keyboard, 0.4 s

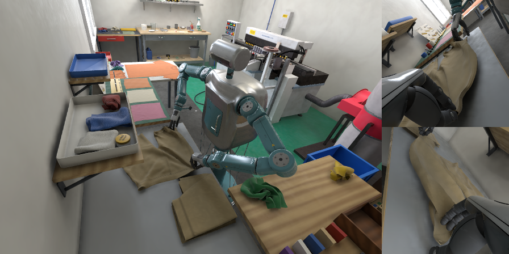R -60 844 1120, -3 100 -5, -41 -6 -91, 44, tips 15 17 124, 22 76 125, 4 76 125. L 84 809 712, -16 98 13, 75 21 -63, 0, tips 16 -32 123, 21 -42 123, 5 -42 123. Base. Camera 860, 4 59 80, 100 -7 0

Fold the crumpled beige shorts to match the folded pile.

R> a1 s2 x18 thumb 0 6 0 index -1 -4 0 middle 0 -5 0
